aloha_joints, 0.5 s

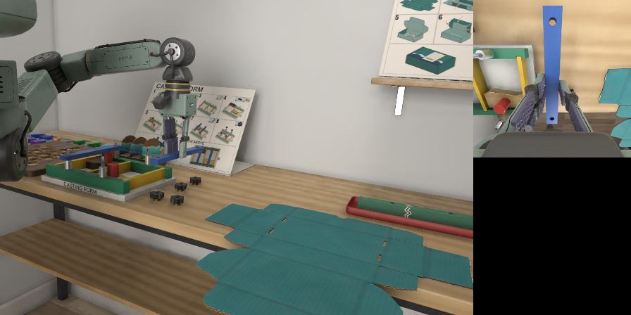R joints -39 112 71 111 -117 -98 -78, 608 -160 964, 0 -1 -100, -1 -100 1, 23. Torso joints 577. Base. Camera -207 -740 1173, 87 44 -22, 46 -89 6
[-0.679, 1.949, 1.234, 1.943, -2.047, -1.714, -1.353, 0.19, 0.577, 0.000, 0.000, 0.000]

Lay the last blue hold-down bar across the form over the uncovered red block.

[-0.995, 1.882, 1.062, 2.088, -2.112, -1.821, -1.238, 0.00, 0.578, 0.000, 0.000, 0.000]
